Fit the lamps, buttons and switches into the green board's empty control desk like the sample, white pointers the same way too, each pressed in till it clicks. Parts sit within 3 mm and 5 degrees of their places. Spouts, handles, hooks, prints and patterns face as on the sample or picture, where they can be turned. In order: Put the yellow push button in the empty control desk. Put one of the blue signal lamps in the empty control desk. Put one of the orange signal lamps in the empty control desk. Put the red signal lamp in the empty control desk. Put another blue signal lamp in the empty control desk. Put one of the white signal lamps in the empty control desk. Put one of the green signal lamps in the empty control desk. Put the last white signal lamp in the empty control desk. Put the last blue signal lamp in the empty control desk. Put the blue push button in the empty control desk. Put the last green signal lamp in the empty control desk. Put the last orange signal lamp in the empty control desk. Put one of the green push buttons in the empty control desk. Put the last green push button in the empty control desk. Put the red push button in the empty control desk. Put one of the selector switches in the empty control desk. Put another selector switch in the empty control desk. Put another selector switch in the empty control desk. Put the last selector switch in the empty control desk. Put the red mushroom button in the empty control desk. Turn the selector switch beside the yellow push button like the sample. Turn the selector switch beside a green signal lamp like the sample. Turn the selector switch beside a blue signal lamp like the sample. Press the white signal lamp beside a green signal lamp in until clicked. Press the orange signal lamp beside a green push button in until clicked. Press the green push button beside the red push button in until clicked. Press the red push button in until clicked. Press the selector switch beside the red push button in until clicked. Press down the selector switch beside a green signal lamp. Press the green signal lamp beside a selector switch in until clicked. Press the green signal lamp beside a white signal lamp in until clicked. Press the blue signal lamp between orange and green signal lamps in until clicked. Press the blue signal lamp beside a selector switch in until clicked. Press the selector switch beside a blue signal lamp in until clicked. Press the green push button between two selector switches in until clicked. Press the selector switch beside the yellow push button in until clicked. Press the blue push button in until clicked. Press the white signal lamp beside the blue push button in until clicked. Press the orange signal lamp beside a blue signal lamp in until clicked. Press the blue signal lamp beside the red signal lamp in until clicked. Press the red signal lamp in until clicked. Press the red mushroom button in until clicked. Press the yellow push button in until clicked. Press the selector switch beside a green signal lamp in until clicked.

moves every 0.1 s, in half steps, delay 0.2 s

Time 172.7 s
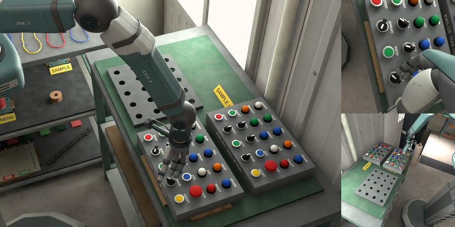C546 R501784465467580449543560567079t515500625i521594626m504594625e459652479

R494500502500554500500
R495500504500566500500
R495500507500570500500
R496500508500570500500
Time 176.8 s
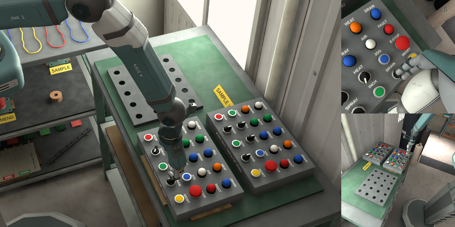C546 R501778478467580550543560433079t515500625i521594626m504594625e456644478

R487498531500422500500
R490500532500422500500
R493500529500422500500
R495500528500422500500
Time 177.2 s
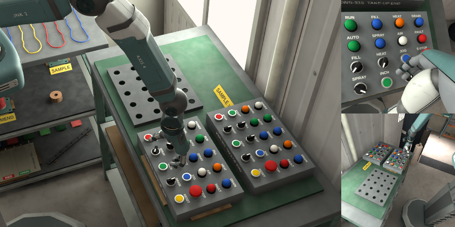C546 R498777484445580525573560467079t515500625i521594626m504594625e457644483

R496500527500422500500
R500500528500420500500
R503500529500420500500
R504500527500420500500
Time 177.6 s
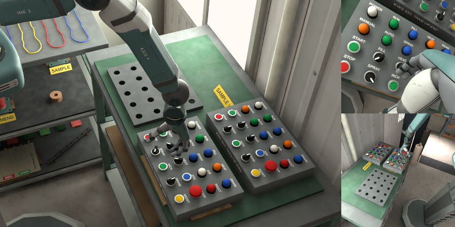C546 R497778488440580495580560507079t515500625i521594626m504594625e457644489

R506500529500420500500
R507500531500420500500
R510502531500422500500
R511514529500430500500
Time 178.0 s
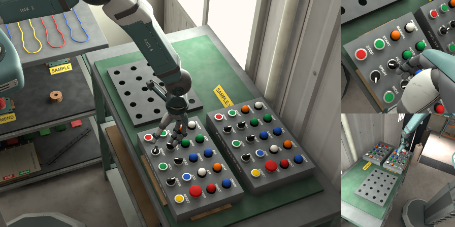C546 R498778493454580462562560550079t515500625i521594626m504594625e458645495

R510526525500442500500
R504532515500466500500
R501528504500490500500
R497518497500508500500
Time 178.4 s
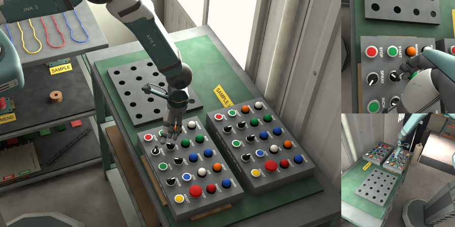C546 R501781499480580443527560575079t515500625i521594626m504594625e459648501

R496504495500520500500
R495500497500538500500
R493500501500556500500
R494500502500566500500
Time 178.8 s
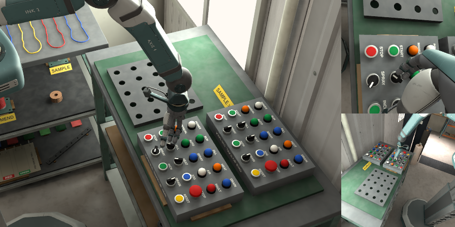C546 R501784499475580445533560573079t515500625i521594626m504594625e459651501

R494500505500570500500
R495500507500570500500
R496500508500570500500
R499500508500570500500
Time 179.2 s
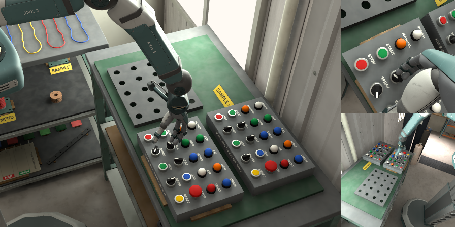C546 R499784500453580463563560549079t515500625i521594626m504594625e460651500

R499500508500570500500
R499500508500570500500
R499500508500570500500
R502500509500570500500
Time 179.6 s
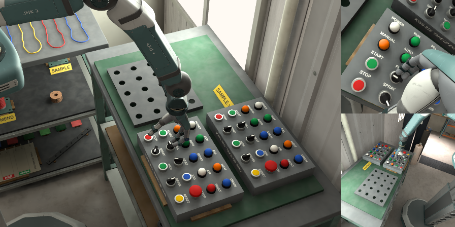C546 R498784503441580488578560516079t515500625i521594626m504594625e459651498

R504500507500570500500
R505500506500570500500
R505500506500568500500
R505500506500568500500
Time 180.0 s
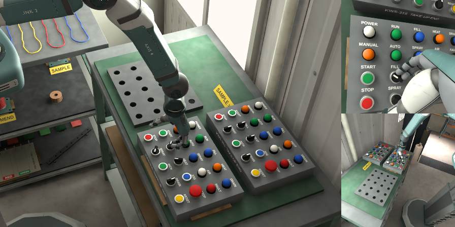C546 R498784506444580522574560471079t515500625i521594626m504594625e459650498

R505500506500568500500
R507500505500564500500
R507500505500558500500
R505500503500544500500
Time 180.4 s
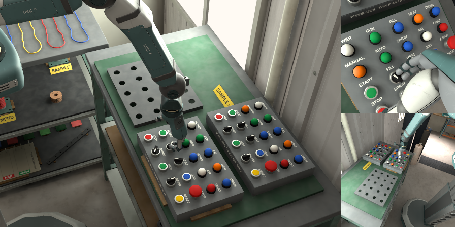C546 R500784508461580546551560439079t515500625i521594626m504594625e459649497

R503500500500528500500
R502500499500512500500
R500500500500504500500
hold
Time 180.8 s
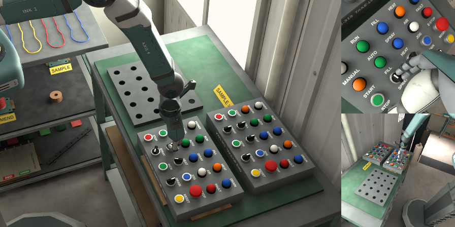C546 R502784509476580555532560427079t515500625i521594626m504594625e459648498

hold
hold
hold
R500500500500506500500
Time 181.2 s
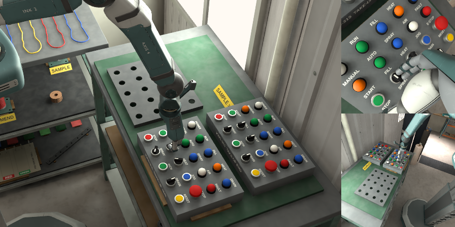C546 R502784509476580555531560427079t515500625i521594626m504594625e459648498

R503500500500512500500
hold
R500500500
hold
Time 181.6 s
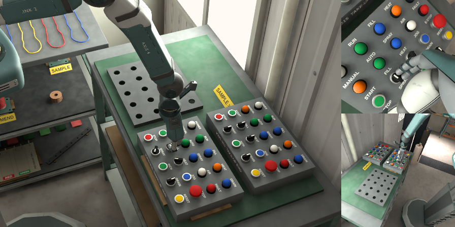C546 R502784509479580556528560425079t515500625i521594626m504594625e459648498

hold
R500498497
R502494493500502500500
R501480494500498500500
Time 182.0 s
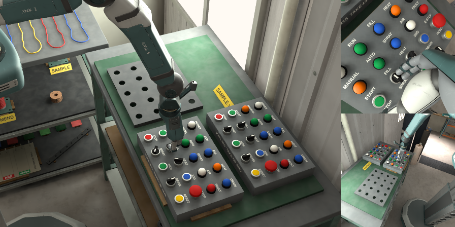C546 R502784509479580556528560425079t515500625i521594626m504594625e459648498

R495466497500490500500
R482468494500466500500
R471478490500444500500
R466490487500432500500
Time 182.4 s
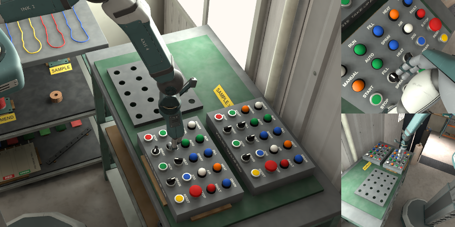C546 R502780508478580556530560426079t515500625i521594626m504594625e458645497

R464496485500428500500
R466500484500426500500
R468502483500428500500
R472514482500434500500
